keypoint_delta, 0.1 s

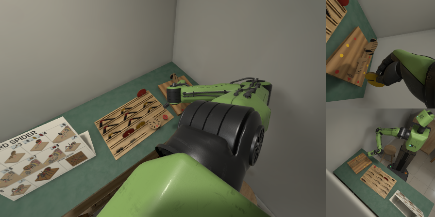R 140 576 466, 65 74 17, -23 -2 97, 1, tips 15 39 125, 23 56 125, 6 55 126, -10 43 56. Base. Head -52 58. Camera 802, 0 85 53, 100 0 0

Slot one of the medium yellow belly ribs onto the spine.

R482499544500499514500499504t500512496i499495498m499492496r500500500 B500500500 E500500
